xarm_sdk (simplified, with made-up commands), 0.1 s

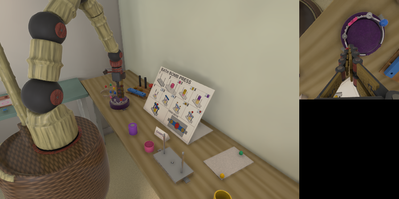R 514 260 100, 1 0 -100, 78 62 1, 0. Base. Camera -83 -667 687, 59 64 -50, 72 -69 -3
arm.set_servo_cartesian([514.2, 259.5, 99.7, 179.5, 0.2, 128.3])
arm.set_gripper_position(0)
base.move(0.0, 0.0, 0.0)

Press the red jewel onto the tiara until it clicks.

arm.set_servo_cartesian([512.9, 258.8, 90.4, 179.4, 0.2, 128.3])
base.move(0.2, 0.1, 0.0)
